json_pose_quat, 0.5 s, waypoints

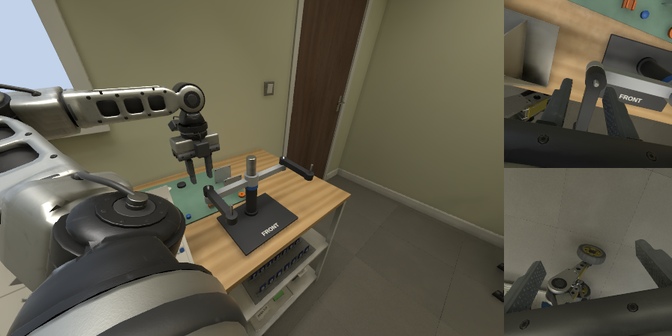R 100 -500 792, 0 0 -100, -87 -50 0, 110. L 206 489 1034, 0 0 -100, 100 8 0, 38. Base. Head 55 30. Camera 92 74 1294, 50 71 -50, 82 -57 0
{"right": {"position": [0.100, -0.500, 0.792], "rotation": [0.001, 0.866, -0.500, 0.000], "gripper": 0.110}, "left": {"position": [0.206, 0.489, 1.034], "rotation": [0.002, -0.677, -0.736, 0.001], "gripper": 0.038}, "base": [0.000, 0.000, 0.000], "head": [0.960, 0.522]}

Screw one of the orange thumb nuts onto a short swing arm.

{"right": {"position": [0.100, -0.499, 0.792], "rotation": [0.002, 0.866, -0.500, -0.001]}, "left": {"position": [0.164, 0.569, 0.976], "rotation": [-0.001, -0.684, -0.730, 0.004]}}
